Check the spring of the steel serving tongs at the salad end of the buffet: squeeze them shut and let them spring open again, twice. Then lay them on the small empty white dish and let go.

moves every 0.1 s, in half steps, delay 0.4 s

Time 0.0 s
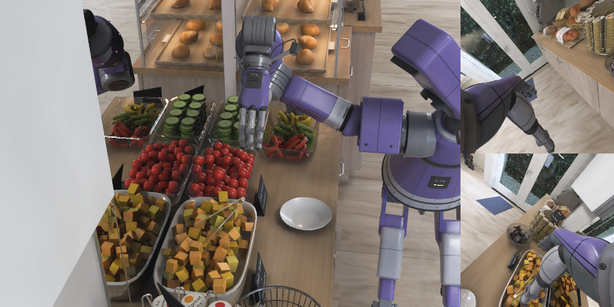C534 R510683541500600500483500402096t515488623i521606624m504606625r487607622e519688616 L614698464500600500517500598096t515512623i521394624m504394625r487393622e683681509

hold
Rm500498500
Ri498500500m500481499r500489501
Ri496500500m500456485r500458494
Ri495500500m502444462r502436467
Rm502457456r503448447
Ri498500500m502481468r502476456
Rr501496478
Rm500499494r500499493
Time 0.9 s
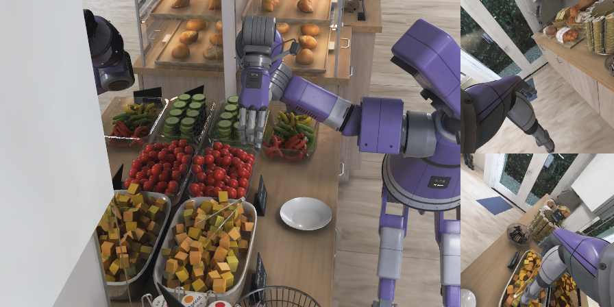C534 R510683541500600500483500402093t515488623i519606624m504585623r487592623e519688616 L614698464500600500517500598096t515512623i521394624m504394625r487393622e683681509

Ri499499500m500500495r500500495
R498504499500504503500t500506501i499494501 L500500500
R497508497499512504500t500511501i500489501
R494514495499522507500t500512501i500486501
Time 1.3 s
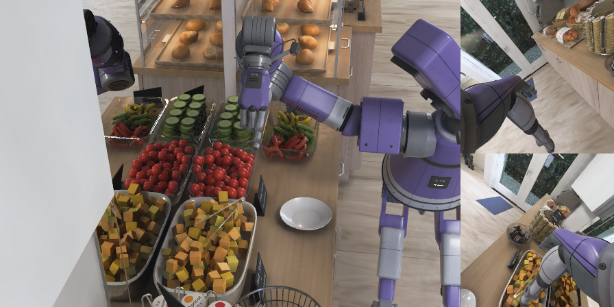C534 R510683541500600500483500402072t515488623i516605624m506544579r490540571e519688616 L614698464500600500517500598096t515512623i521394624m504394625r487393622e683681509

R491520492499530510500t500513500i500487500
R491524489501534511500t500513500i500487500
R489524488502536513500t500513500i500488500
R489524488501536514500t500503500i500498500
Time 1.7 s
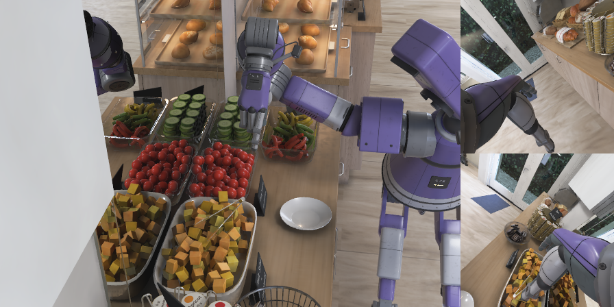C534 R509684541498600500477499403059t515496624i515596625m506544574r490540567e519688616 L614698464500600500517500598096t515512623i521394624m504394625r487393622e683681509

R489526488500536513500t500509500i500492500m500500499r500500499
R488526487500536513500t500501500i500497500m501500500
R489524485501536514500t500503500i500496500
R489524485501536514500t500503500i500499500
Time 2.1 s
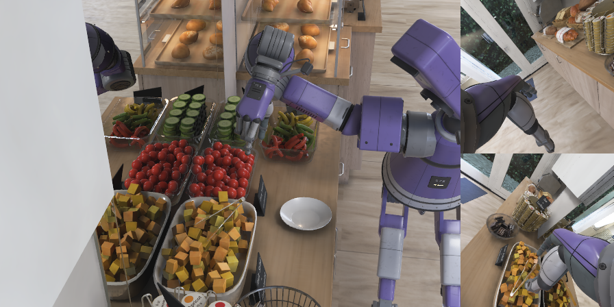C534 R507689539490599502453497412036t515511624i515580625m506544574r490540566e520689617 L614698464500600500517500598096t515512623i521394624m504394625r487393622e683681509

R489524485500536513500t500510499i501490499m500500499r500500499
R489526485500536513500t500502500i500499500m499500500r500500501
R489526485500536513500t500504500i500496500r500500501
R489524485500536513500t500497500i500505500
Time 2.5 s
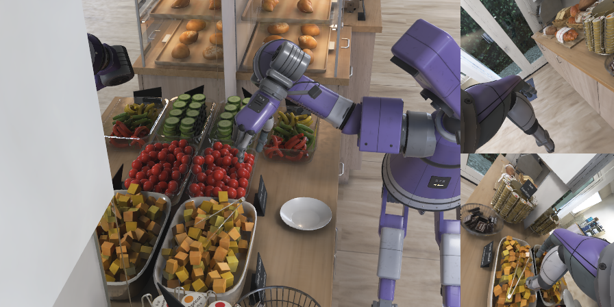C534 R504694536481598507432492427032t515514624i515577625m507544574r490540566e521685617 L614698464500600500517500598096t515512623i521394624m504394625r487393622e683681509

R489522485500536513500i500503500
R489524482501536514500t500498500
R489526482501538514500
R487526484500538513500
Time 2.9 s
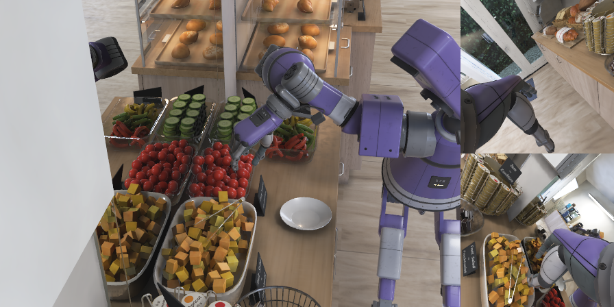C534 R501700533474596513416485447024t515519624i515573625m506544574r490540566e524678614 L614698464500600500517500598096t515512623i521394624m504394625r487393622e683681509

R487524484500536513500
R487524484500536513500
R487524484501536514500
R487526484500536513500
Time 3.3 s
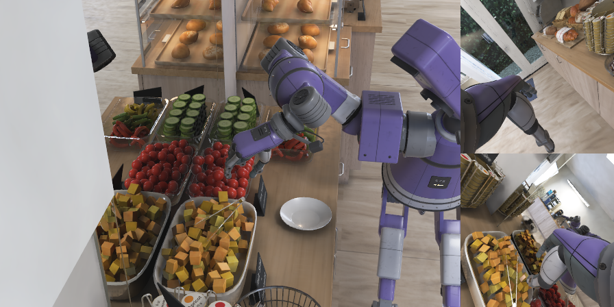C534 R499704531470593520408477468028t515517624i515576625m506544574r490540566e528670604 L614698464500600500517500598096t515512623i521394624m504394625r487393622e683681509

R489526485500536513500
R488526487500536513500
R488526487501536514500
R486526488501538514500
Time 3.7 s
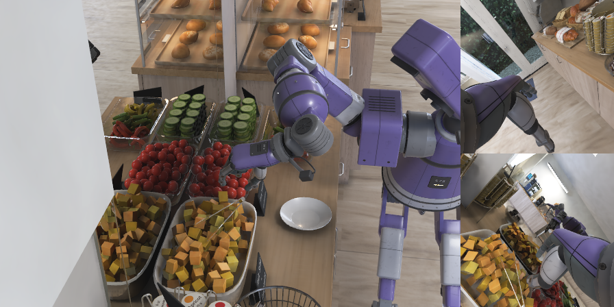C534 R496710527468590530406467496028t515517624i515576625m506544574r490540566e531665591 L614698464500600500517500598096t515512623i521394624m504394625r487393622e683681509

R485526490500538513500
R485528493500536513500
R488528495500534513500
R489526498501532511500
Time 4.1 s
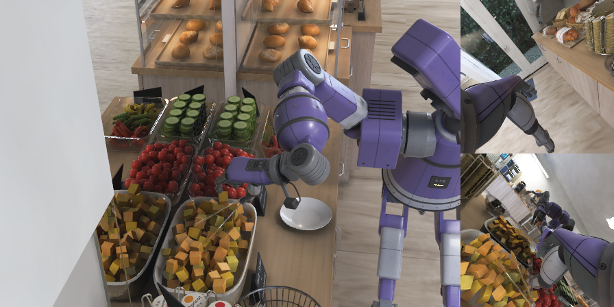C534 R493715525468587539412458521028t515517624i515576625m506544574r490540566e534666576 L614698464500600500517500598096t515512623i521394624m504394625r487393622e683681509

R490522499501528511500e511524454
R490522505501522508500e509516468
R491522508499512504500
R493518508
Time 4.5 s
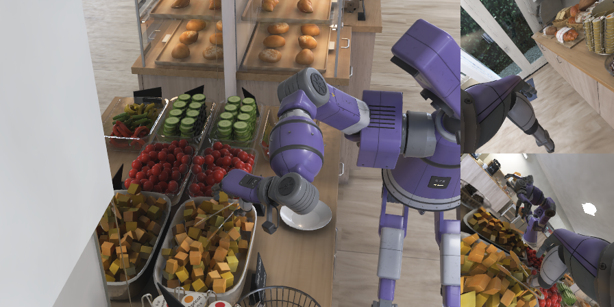C534 R491720524471584546423451541028t515517624i515576625m506544574r490540566e536670563 L614698464500600500517500598096t515512623i521394624m504394625r487393622e683681509

R498510506500502500500
hold
R500500500
hold
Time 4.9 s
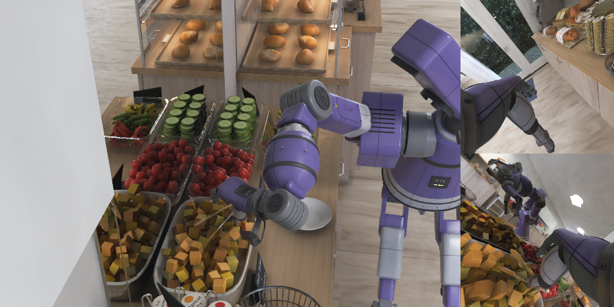C534 R488725525474583550434447553028t515517624i515576625m506544574r490540566e537674556 L614698464500600500517500598096t515512623i521394624m504394625r487393622e683681509

R497506503
R493514508
R491524513498498499500
R489532519
R487532521498500499500
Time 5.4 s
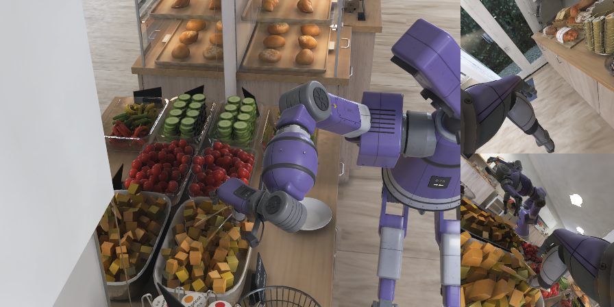C534 R488726525475583550434447553028t515517624i515576625m506544574r490540566e536675556 L614698464500600500517500598096t515512623i521394624m504394625r487393622e683681509

R490528518
R492522512
R495516509
R498510506
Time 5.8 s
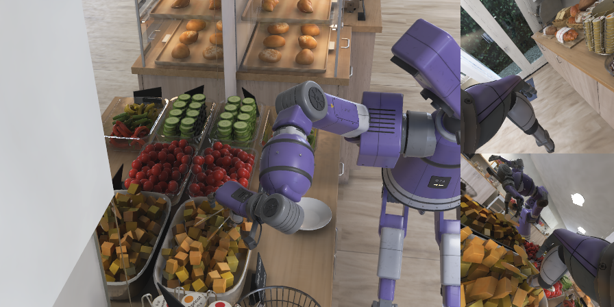C534 R487731528475583550433448553028t515517624i515576625m506544574r490540566e534676558 L614698464500600500517500598096t515512623i521394624m504394625r487393622e683681509

hold
hold
Rt500504500i500497500
Rt500505500i500496500
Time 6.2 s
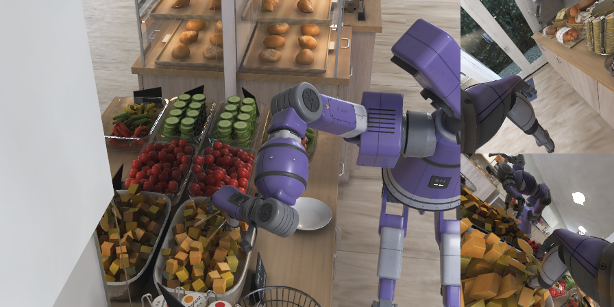C534 R485736531475583549433448554028t515517624i515576625m506544574r490540566e532678560 L614698464500600500517500598096t515512623i521394624m504394625r487393622e683681509

Rt500505500
Rt500504500i500496500
Rt500504500i500496500
hold
Rt500504500i499496500
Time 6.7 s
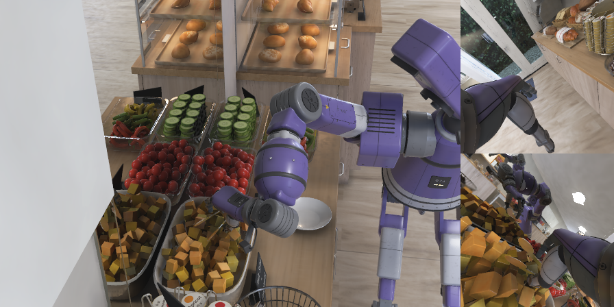C534 R485736531475583549433448553025t515519624i516575625m506544574r490540566e531678560 L614698464500600500517500598096t515512623i521394624m504394625r487393622e683681509

Rt500499500i499496500
Rt500502500i500498500r500500499
Rm500500498r500500498
Rt500506499i500497499m500500497r500500497
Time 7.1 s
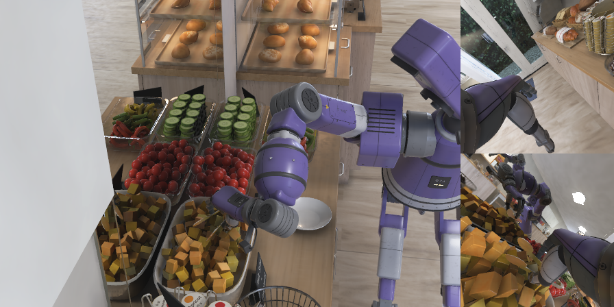C534 R485736531475583549433448554018t515524624i516570625m506544574r490540566e531678560 L614698464500600500517500598096t515512623i521394624m504394625r487393622e683681509

Rt500505499
Rm500500498r500501498
hold
Rt500502500m500500499
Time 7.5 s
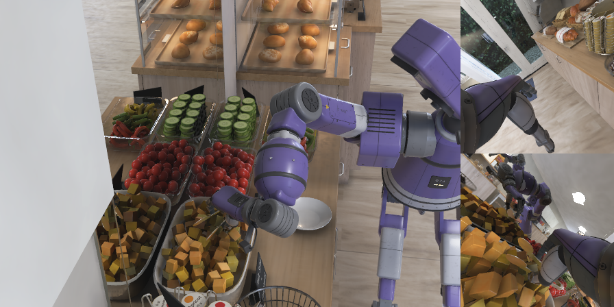C534 R485736531475583549433448554017t515524625i515569626m506544574r490540565e531678560 L614698464500600500517500598096t515512623i521394624m504394625r487393622e683681509

Rr500500499
hold
R501496498
R504490495
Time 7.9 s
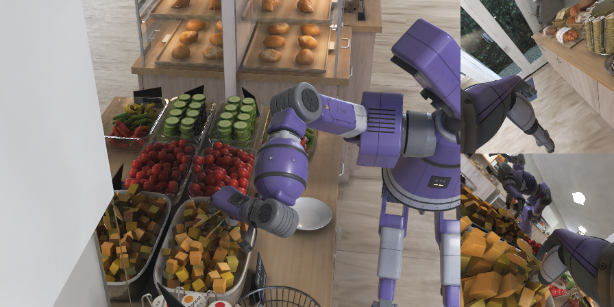C534 R485736531475583549433448554014t515527624i515568625m506544571r490541563e531678560 L614698464500600500517500598096t515512623i521394624m504394625r487393622e683681509

R508484494i501497500
R508478494
R508468494
R507464495t500503499
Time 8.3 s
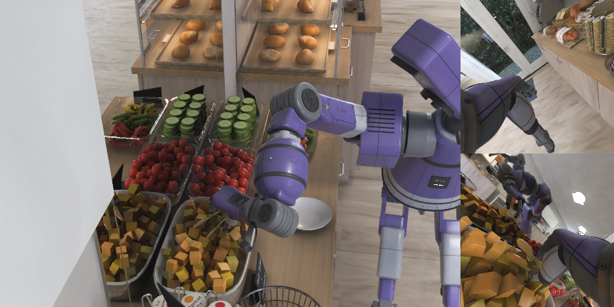C534 R485736531475583549433448554014t515527624i515567625m506544570r490541562e532678560 L614698464500600500517500598096t515512623i521394624m504394625r487393622e683681509

R504476495
R501492498
Rt499502500
hold
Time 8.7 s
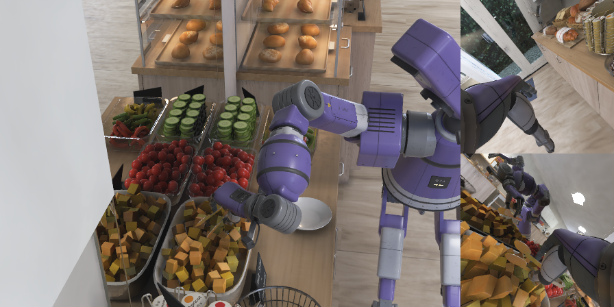C534 R486732530475583549433448553013t515527624i516566625m506544570r490541562e533676560 L614698464500600500517500598096t515512623i521394624m504394625r487393622e683681509

R503498500498500499500t500504499i500495499
R518494497497498495500t501509498i501491498m500500498r500500499
R538490496494498492500t501514496i501487496m500500497r500501497
R562486493490496487500t501512497e513474516
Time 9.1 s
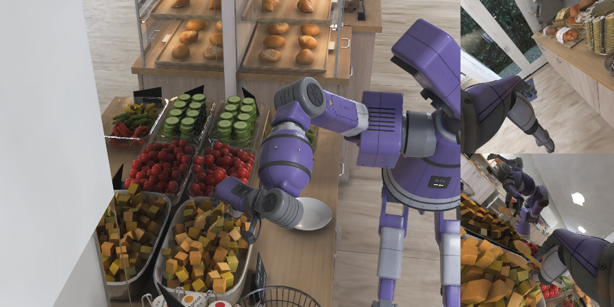C534 R487728529475583549433448553012t515528624i516566625m506544570r490541562e534675560 L614698464500600500517500598096t515512623i521394624m504394625r487393622e683681509

R582484491487496481500t501510497i501492497m500500497r500501497e518466518
R597490489484494478500i501495499m500500497r500501497e519468521
R600500488483494477500i501495499m500500497e513476519
R600516488484494476500t500506499m500501498r500501498
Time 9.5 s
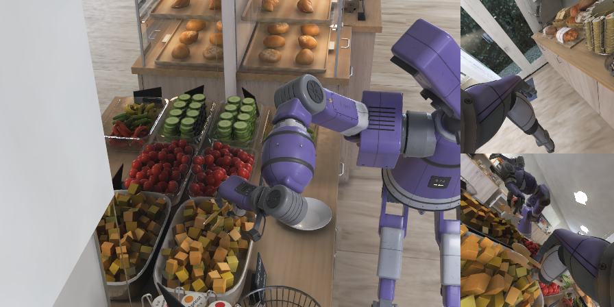C534 R491727529477585547431452554004t515533623i516560624m506544568r490541561e534673562 L614698464500600500517500598096t515512623i521394624m504394625r487393622e683681509

R597534489483494474500i500493498m500501498
R586556489483496474500t501507498i501492498
R572574490483496474500t501508498m500501499
R553590493483494477500t501509497
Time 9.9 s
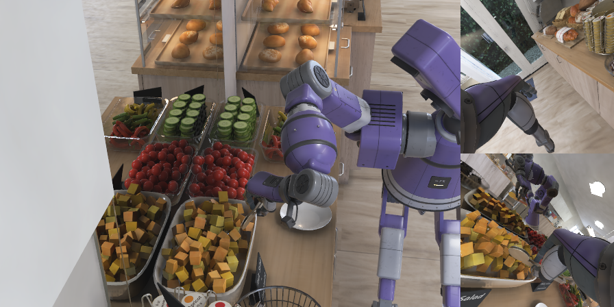C534 R510726526488592536423468555000t516538622i517557623m506544565r490543557e538667566 L614698464500600500517500598096t515512623i521394624m504394625r487393622e683682509

R538598496486494480500i501491497
R524594500492498488500
R511580499497500495500
R506566500t501509497
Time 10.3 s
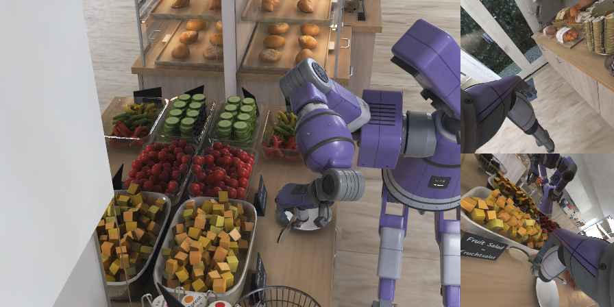C534 R529737523503597524417488555000t516537623i516556624m506545563r490543556e536667567 L614698464500600500517500598096t515512623i521394624m504394625r487393622e683682509

R503546500e492524482
R500532500e488524490
R500524500t500505499i501495499e488522495
R500516500t500502500i500498500e489518498
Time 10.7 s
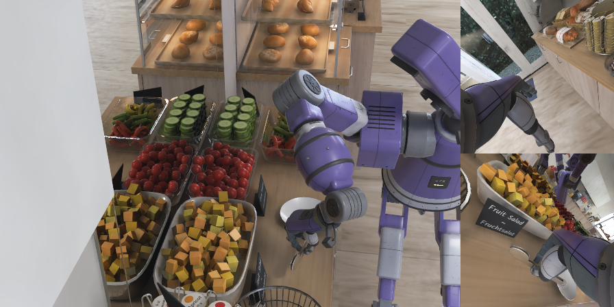C534 R535756522511598518415500553000t516538623i516556624m506545562r490543556e533674563 L614698464500600500517500598096t515512623i521394624m504394625r487393622e683682509

R500510500m500500501r500499501e490516499
Ri500496499m500499502e494508500
Rt500504499
Rr500500501
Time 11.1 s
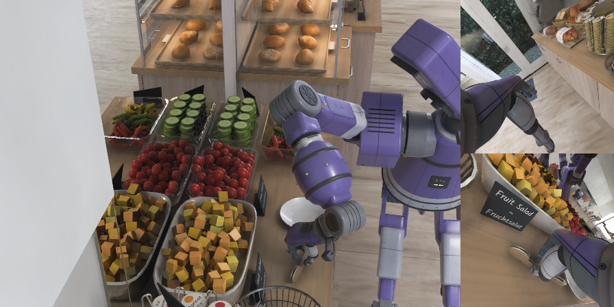C534 R535764522511598518415500553000t516538623i516557624m506545562r490543556e531678561 L614698464500600500517500598096t515512623i521394624m504394625r487393622e683682509

Rm500500501
hold
hold
hold
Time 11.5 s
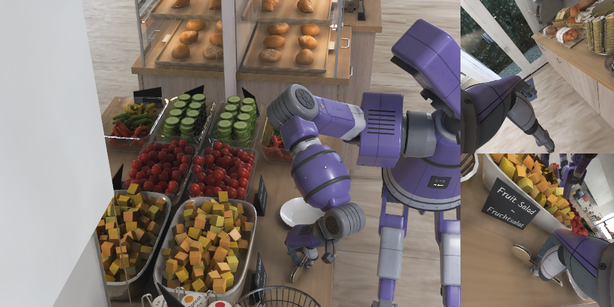C534 R535765522511598518415500553000t515537624i516557625m506544564r490542557e529680561 L614698464500600500517500598096t515512623i521394624m504394625r487393622e683681509

hold
Rt500503499i500497499
Rt500501500i500499500
Rt500499500i500501500
Rt500498500i500502500
Rt500498500i500502500
Rt501499500i500502500
Rt500495500i499506500m500500502r500499502
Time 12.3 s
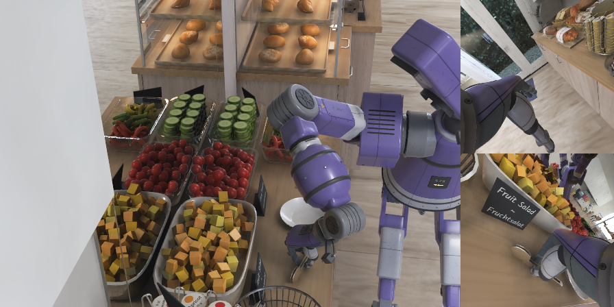C534 R535765522511598518415500553000t515537624i516557625m506544565r490543557e529680561 L614698464500600500517500598096t515512623i521394624m504394625r487393622e683681509

Rt500489500i499513500m500499505r500499505
Rt500487499i499513499m500500504r500499505
Rt501489499i500511499m500501504r500499505
Rt501496500i500503500m500500505r500499504
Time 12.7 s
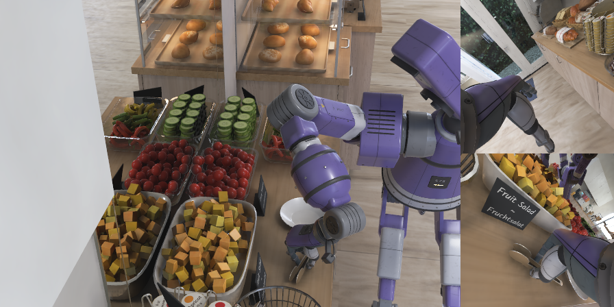C534 R535765522511598518415500553005t515532624i516560625m506544565r490543557e530680561 L614698464500600500517500598096t515512623i521394624m504394625r487393622e683681509

Rt500501501i500498501
Rt500503501
Rt500503500r500500501
hold
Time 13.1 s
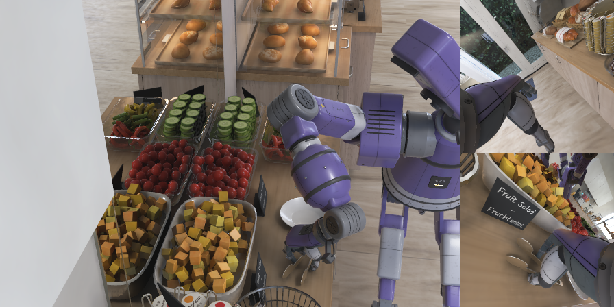C534 R535765522511598518415500553025t515519624i515575625m506544570r490541563e530680561 L614698464500600500517500598096t515512623i521394624m504394625r487393622e683681509

hold
Rt500502500i500496500
Rt500504500i500494500
Ri500494500
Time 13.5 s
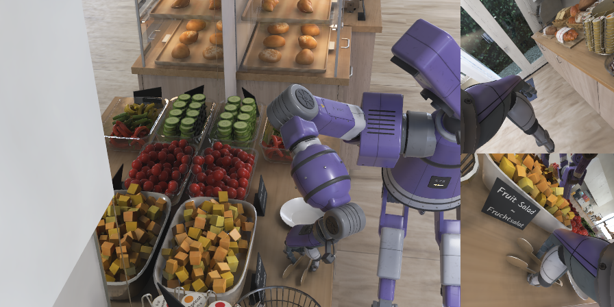C534 R535765522511598518415500553022t515521624i515573626m506543574r490540566e529680561 L614698464500600500517500598096t515512623i521394624m504394625r487393622e683681509

Rt500504500i500494500
Ri501494499
Rt501512497i502487496m500500498r500500498
Rt501515496i502485495m500500497r500500497
Rm500500497
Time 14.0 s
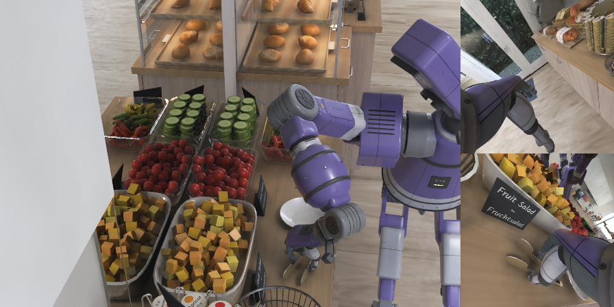C534 R535765522511598518415500553017t515524624i515569626m506543574r490540566e529680561 L614698464500600500517500598096t515512623i521394624m504394625r487393622e683681509

Rt500511497i501491497m500500497r500500497
R500500500i501493498m500500497r500500497
Rt500507498i501493498m500500497
Rt500508498i501492498m500500497r500500497
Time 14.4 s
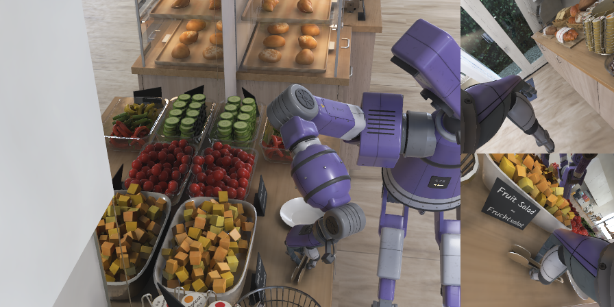C534 R535765522511598518415500553002t516533622i516557623m507544571r490540564e529680561 L614698464500600500517500598096t515512623i521394624m504394625r487393622e683681509

Ri501491498m500500497
Rt500509497m500500497r500501497
Rt500510497i502489496m500500497
Rt500511497i502488496r500501498
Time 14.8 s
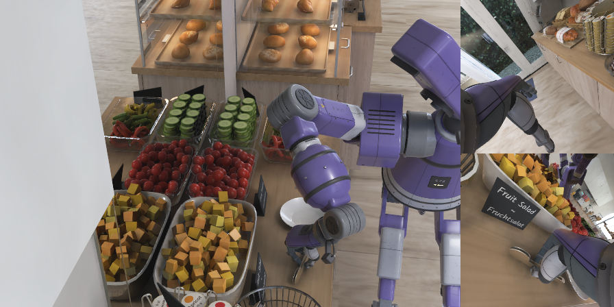C534 R535765522511598518415500553000t516536622i516556623m507544568r490540561e529680561 L614698464500600500517500598096t515512623i521394624m504394625r487393622e683681509

Rm500501498r500501498
hold
Rt500512496i502487495r500501499
Rt500509498i501491497
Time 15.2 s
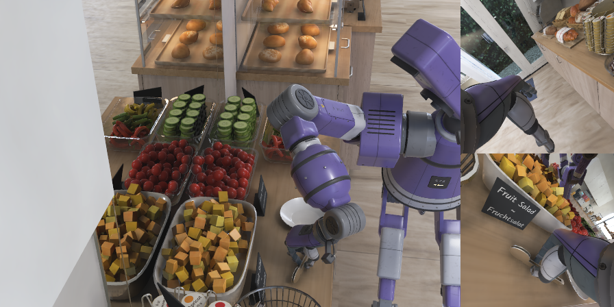C534 R535765522511598518415500553000t516537622i516555624m507544564r490541558e529680561 L614698464500600500517500598096t515512623i521394624m504394625r487393622e683681509

Rt500503499i500497499
Rt500499500i500501500r500499501
Rt500498500i500501500
Rt500498500i500502500
Rt500499499i500501499
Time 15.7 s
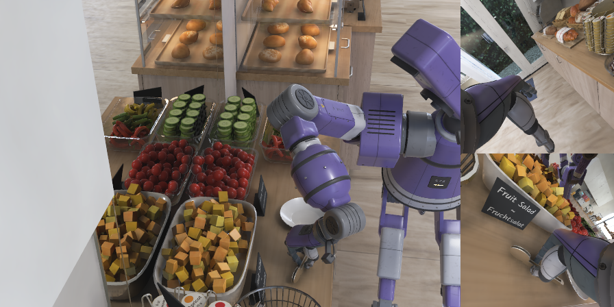C534 R535765522511598518415500553000t516537623i516555624m507545563r490542556e529680561 L614698464500600500517500598096t515512623i521394624m504394625r487393622e683681509

Rt500495499i499507499m500500502r500500502
Rt500488500i499513499m500501504r500499505
Rt500487501i500514500m500499504r500499505
Rt500489501i500511500m499499507r500499506
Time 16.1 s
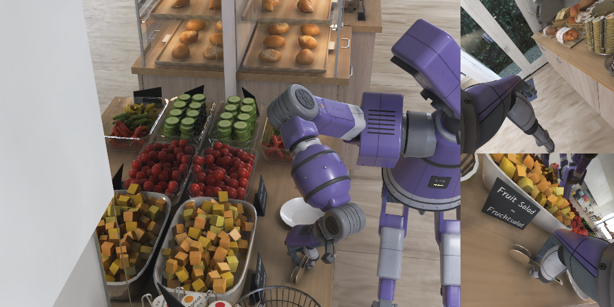C534 R535765522511598518415500553004t516533624i516559625m507545563r490542557e529680561 L614698464500600500517500598096t515512623i521394624m504394625r487393622e683681509

Rt500496501i500504501m499498507r500500505
Rt500502500i500498500m500500506
Ri500496500r500500502
Ri500497500
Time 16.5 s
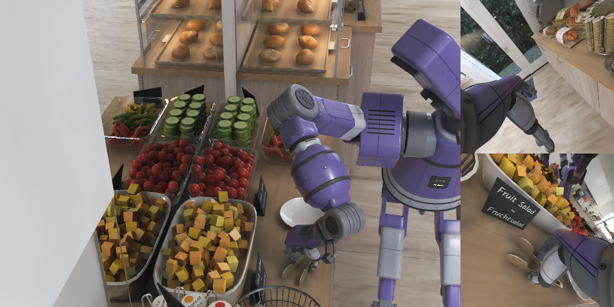C534 R535765522511598518415500553018t516524623i515569625m507545565r490541560e529680561 L614698464500600500517500598096t515512623i521394624m504394625r487393622e683681509

Rm500500501
Rt500502500i500498500
Rt500504500i500496500
hold
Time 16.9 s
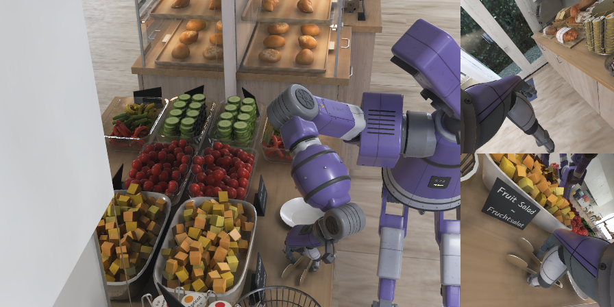C534 R535765522511598518415500553024t516519624i515574625m506544573r490541566e529680561 L614698464500600500517500598096t515512623i521394624m504394625r487393622e683681509

Rt500504500i500496500
Rt499503500i499496500
Rt499499500i500501500
Rt500502499i501497499m500500499r500500499
Rm500500497r500500497
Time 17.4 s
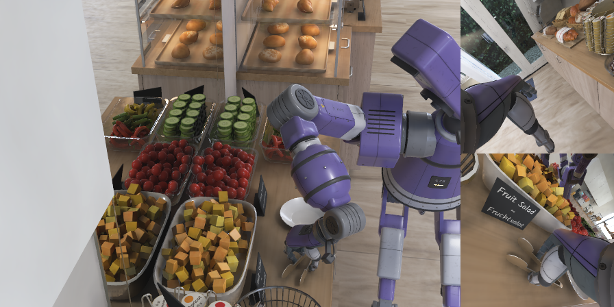C534 R535765522511598518415500553018t516523624i515570625m507544574r490540566e529680561 L614698464500600500517500598096t515512623i521394624m504394625r487393622e683681509

Rt500504500i500496500
Rm500500497r500500497
Rt500503500m500500497r500501498
Rt500504499i500497499
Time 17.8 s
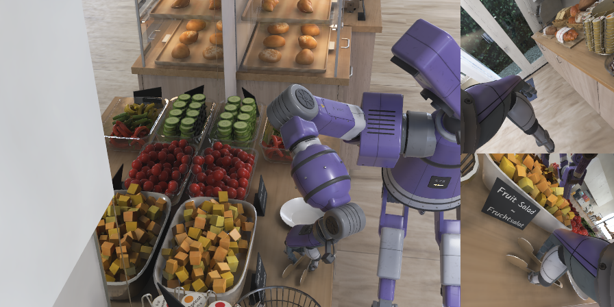C534 R535765522511598518415500553017t515524624i516569625m507544574r490540565e529680561 L614698464500600500517500598096t515512623i521394624m504394625r487393622e683681509

Ri500496499
hold
hold
hold
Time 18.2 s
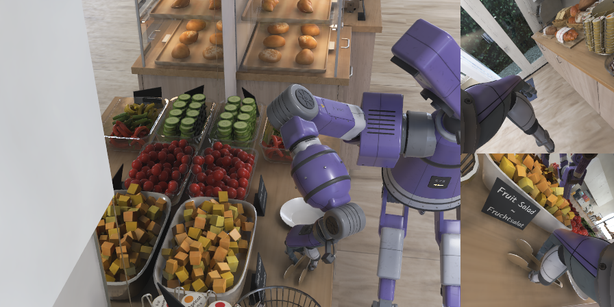C534 R535765522511598518415500553014t515526624i515567625m507544570r490541562e529680561 L614698464500600500517500598096t515512623i521394624m504394625r487393622e683681509

R500494500
R500484500
R500468506
R501452514500502500500
R503444542500510500500
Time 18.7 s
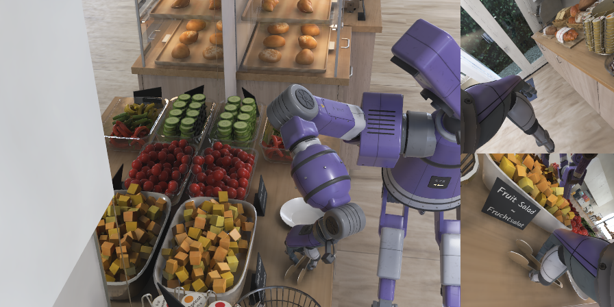C534 R535765522511598518415500553012t515528624i515565625m507544569r490541562e529680561 L614698464500600500517500598096t515512623i521394624m504394625r487393622e683681509

R505444571500518500500e487472570
R506458595500522500500e490470582
R506476606502524501500e496468587
R507496609503524500500e502470584
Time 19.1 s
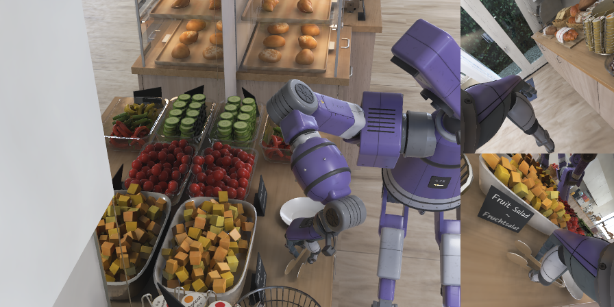C534 R535759524511598518415500553012t515528624i515565625m507544569r490541562e529678564 L614698464500600500517500598096t515512623i521394624m504394625r487393622e683681509

R506510606503524500500e505476580
R505520592503518500500e498492567
R505528573503510500500e501494545
R503530545e508486518
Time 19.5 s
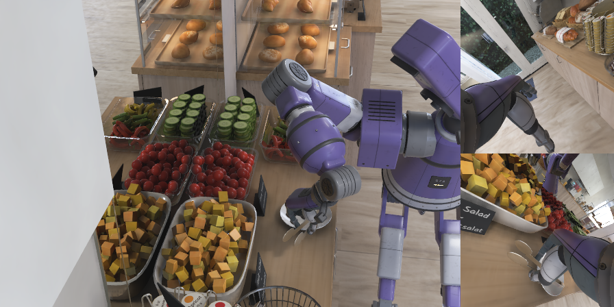C534 R537750541513598515424500565012t515528624i515565625m507544569r490541562e527672581 L614698464500600500517500598096t515512623i521394624m504394625r487393622e683682509

R502528525500502500500t501502500e510490501
R499520510
R499514504
Rt500502500
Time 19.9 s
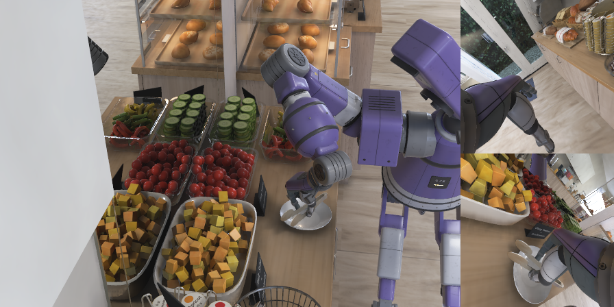C534 R538753559515598514432500574011t515528624i515565625m507544569r490541562e528669595 L614698464500600500517500598096t515512623i521394624m504394625r487393622e683681509

hold
R501500498
hold
hold
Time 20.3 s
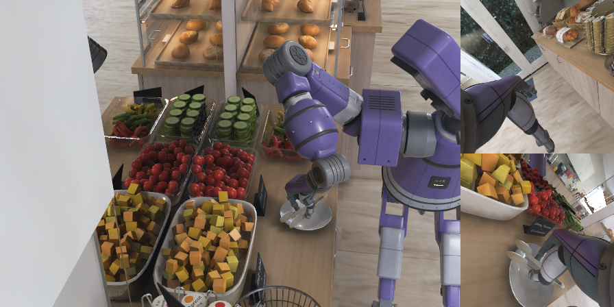C534 R538758564516598513433500574011t516528624i515565625m507544569r490541562e528668595 L614698464500600500517500598096t515512623i521394624m504394625r487393622e683682509

Rt500501500i500499500
Rt500499500i500501500
Rt500498500i500501500
Rt500498500i500502500
